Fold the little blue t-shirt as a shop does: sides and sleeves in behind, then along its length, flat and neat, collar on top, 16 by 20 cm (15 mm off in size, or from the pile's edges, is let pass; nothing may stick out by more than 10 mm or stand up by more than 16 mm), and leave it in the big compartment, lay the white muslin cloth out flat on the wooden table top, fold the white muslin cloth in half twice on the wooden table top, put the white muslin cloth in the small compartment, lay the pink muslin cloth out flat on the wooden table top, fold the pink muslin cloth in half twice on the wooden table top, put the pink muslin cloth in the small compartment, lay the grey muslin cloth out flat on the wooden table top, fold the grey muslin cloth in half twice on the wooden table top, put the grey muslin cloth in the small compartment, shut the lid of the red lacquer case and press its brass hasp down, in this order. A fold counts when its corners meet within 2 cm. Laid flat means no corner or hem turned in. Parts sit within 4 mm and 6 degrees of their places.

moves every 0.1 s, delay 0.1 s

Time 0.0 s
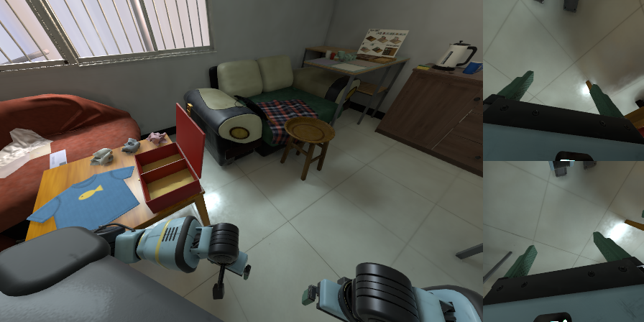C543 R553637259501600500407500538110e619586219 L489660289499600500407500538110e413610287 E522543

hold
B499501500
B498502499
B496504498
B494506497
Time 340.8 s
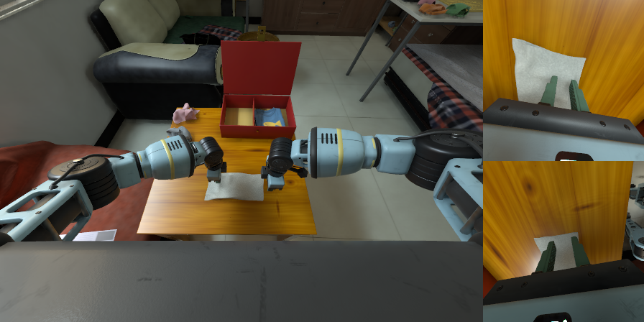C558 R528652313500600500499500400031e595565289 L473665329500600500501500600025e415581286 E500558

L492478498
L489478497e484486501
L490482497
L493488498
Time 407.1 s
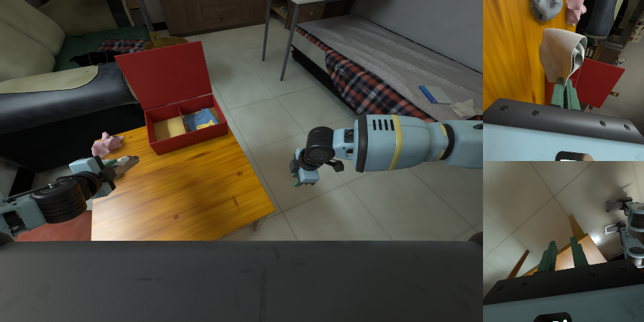C558 R551641313500600500499500400027e613549283 L388620320480557579485418555004e354549227 E500558

L480500481500495500500 B500500476
L481501481499496500500 B500500476
L482500481500496500500 B500500476
L482500480500495500500 B501500476
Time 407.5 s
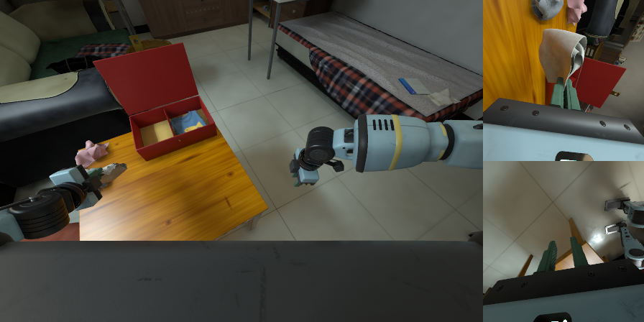C558 R551641313500600500499500400027e613550283 L380620311474557578481418554004e353543221 E500558

L482500480500495500500 B501500476
L483500481500495500500 B500500477
L484500481500496500500 B500500478
L485500481500496500500 B500500479
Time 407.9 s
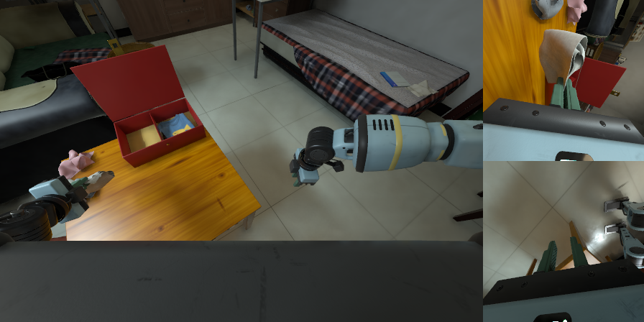C558 R551641313500600500499500400027e613550283 L372620303469557576478418553004e353538215 E500558

L485501481500496500500 B500500479
L486500482500496500500e501491486 B500500479
L487500482500496500500 B500500479
L488500482500496500500 B500500480
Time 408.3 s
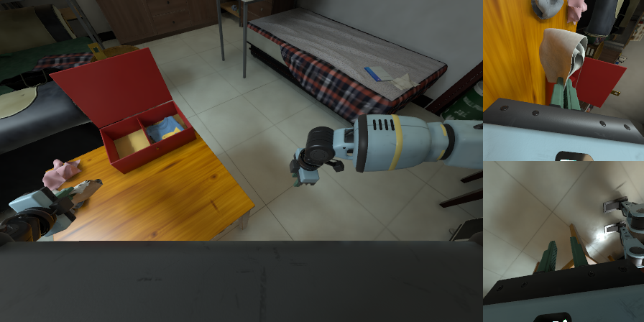C558 R551641313500600500499500400027e613549283 L366620294464557574474418551004e354533210 E500558

L488500482500496500500 B500500481
L489500484500496500500 B501500483
L489500484499497501500 B501500483
L490501485500497500500 B500500484
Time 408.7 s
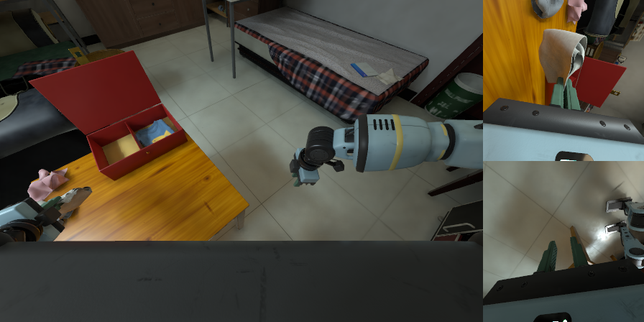C558 R551641313500600500499500400027e613549283 L361620287460557571472418550004e355530206 E500558

L491500486500497500500 B500500484
L491500486500497500500 B500500485
L492500487500497500500 B500500486
L493500488500497500500 B500500488
